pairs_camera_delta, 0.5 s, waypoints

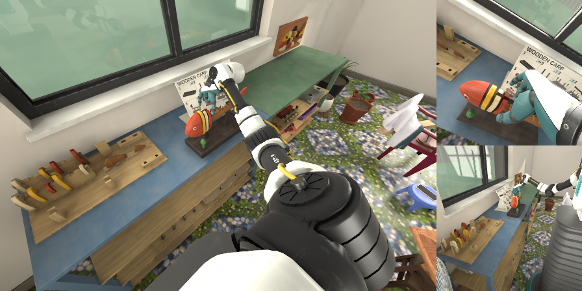R -57 -180 819, -16 75 64, -68 -55 48, 53, tips 15 0 125, 15 94 126, 6 43 72, -10 40 63, -22 40 56. Base. Head -43 49. Camera 740, 0 -65 -76

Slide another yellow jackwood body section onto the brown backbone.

position x=+0 y=-25 z=-29 rotation rx=-0.1 ry=+0.0 rz=+0.0 grip=+1 thumb thumb_x=+0 thumb_y=+0 thumb_z=+0 index index_x=+0 index_y=+0 index_z=+0 middle middle_x=+0 middle_y=+1 middle_z=+3 ring ring_x=+0 ring_y=+0 ring_z=+2 little little_x=+1 little_y=+0 little_z=+3 | base forward=+0 left=+0 turn_left=+0.0
